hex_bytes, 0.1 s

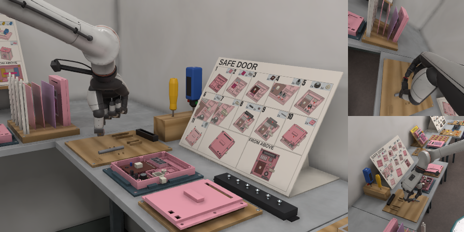R -211 311 1027, -2 100 -1, -7 0 100, 8, tips 25 45 155, 26 85 157, 9 63 94, -14 60 84, -31 58 76. Base. Camera 362, 0 25 97, 100 -1 0

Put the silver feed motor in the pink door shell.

7777A58007F97FE99FFFF800800800800800800800800800800800800800800800800800800
